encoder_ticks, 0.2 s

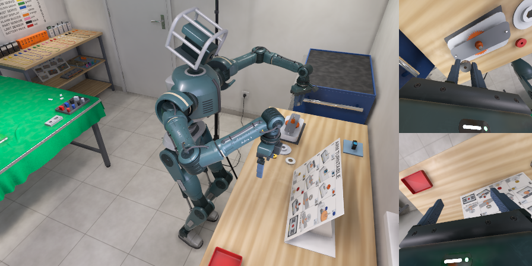R joints 88 45 -64 91 89 -115 46, 487 -252 312, 0 0 -100, 0 100 0, 110. L joints 97 75 -100 91 91 -88 158, 442 464 179, -1 1 -100, -60 -80 0, 25. Torso joints 417. Base. Camera 669 -993 1037, -42 67 -61, 86 51 -3
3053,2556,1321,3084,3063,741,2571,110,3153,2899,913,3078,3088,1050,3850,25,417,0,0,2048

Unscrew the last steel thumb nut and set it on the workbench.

3053,2556,1321,3085,3063,741,2571,110,3153,2862,875,3140,3089,1090,3704,14,417,0,0,2048
